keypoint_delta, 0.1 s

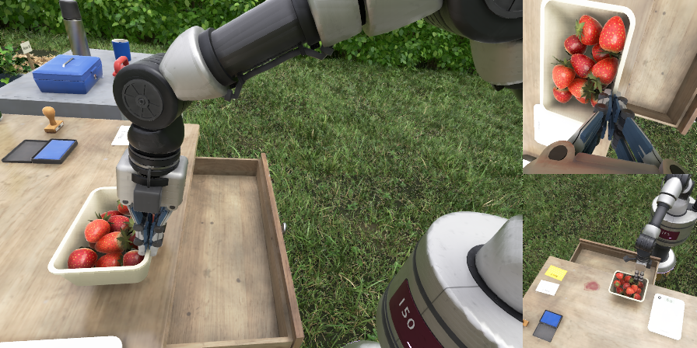R -143 377 305, -15 99 -2, 98 15 10, 2. Camera 626, 7 59 80, 99 -11 0

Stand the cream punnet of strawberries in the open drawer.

R533498538500500501491500500
